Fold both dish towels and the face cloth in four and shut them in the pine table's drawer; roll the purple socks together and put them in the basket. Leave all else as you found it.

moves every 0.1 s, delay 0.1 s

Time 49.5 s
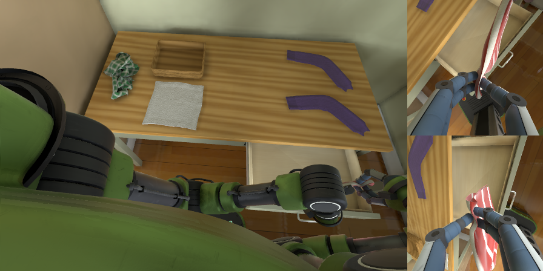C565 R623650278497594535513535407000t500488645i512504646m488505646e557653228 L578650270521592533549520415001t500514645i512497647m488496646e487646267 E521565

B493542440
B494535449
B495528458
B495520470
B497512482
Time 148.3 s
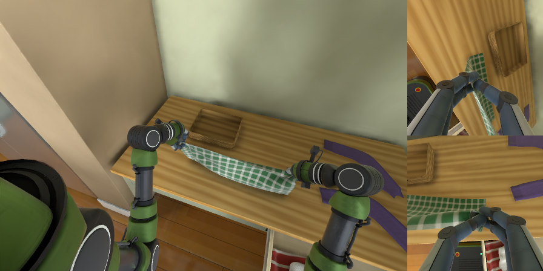C547 R579646337514587547594503467000t500510638i512516646m488514646e565655247 L476646375515591540569461562000t500503644i512498647m488496646e452657278 E521547

R490545471491497501500 L490545471494500502500
R491541476491497501500 L491541476494500502500
R493532482493498501500 L493532482496500502500
R495522488495499500500 L496523487497500502500
R498512493 L498512492
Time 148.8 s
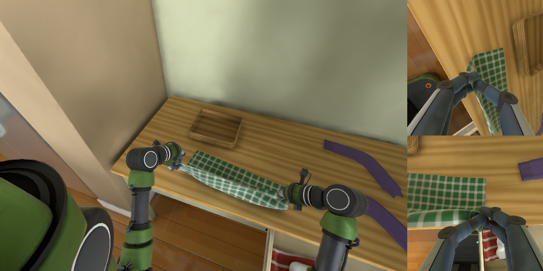C547 R575664326511592537595501470000t500510638i512516646m488514646e559658232 L472664364513594532570468564000t500503644i512498647m488496646e452659260 E521547

hold
R500501498
hold
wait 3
R501501502499501500500 L502501505499501500500
R502503506497502501500 L504503511498502501500
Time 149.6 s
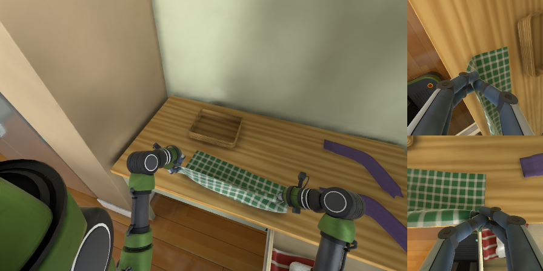C547 R575666325511593536595500470000t500510638i512516646m488514646e558658230 L472666362512594532570469565000t500503644i512498647m488496646e452659257 E521547

R504506512495503502500 L509506522496504502500
R506509518493504503500 L512510532495505503500
R508513523492505503500 L517513542494506503500
R510516527491505502500 L520516548493506503500
R511519529492504502500 L521519550493505503500
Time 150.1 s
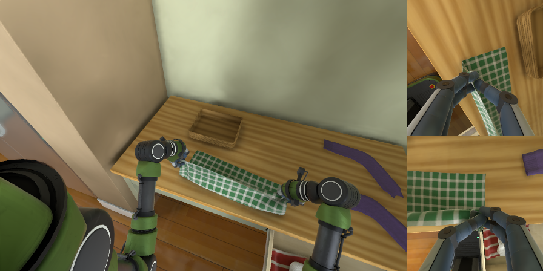C547 R577669330510596528594500465000t500510638i512516646m488514646e561657238 L476670373511596525574475562000t500503644i512498647m488496646e452658270 E521547

R512523529492503502500 L520522548494504503500
R513529529493502502500 L519528544494503503500
R514535529493502502500 L518534540494502503500
R515539529493501503500 L518539535494501503500
R515540528493501504500 L516540532494500503500
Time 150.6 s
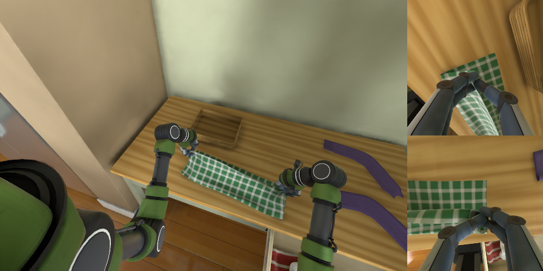C547 R582681343508599515592499461000t500510638i512516646m488514646e566653251 L484681393507599514579485560000t500503644i512498647m488496646e456653292 E521547

R513536524494500504500 L515536526494500503500
R510530519495500503500 L512529521495500503500
R507521512496500502500 L508521514497500502500
R504513506 L504513508498500501500
R501506502 L502506503
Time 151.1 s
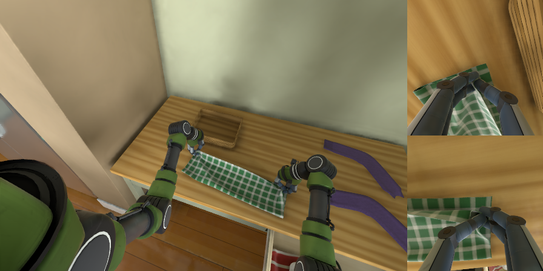C547 R587696352503600505592500461000t500510638i512516646m488514646e570648262 L490696404503600505579495561000t500503644i512498647m488497646e459647305 E521547

R500502500
hold
hold
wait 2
L499499500
hold
